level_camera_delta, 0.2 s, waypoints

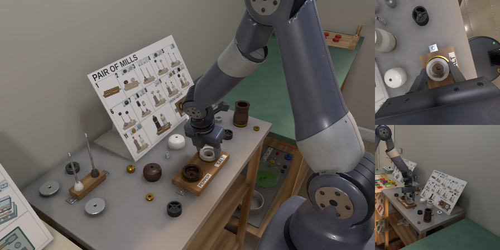R 68 605 714, 18 95 26, 84 0 -55, 54. Base. Camera 648, 0 58 82, 100 -1 0

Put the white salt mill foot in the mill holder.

R500500499500500500514 B500500500
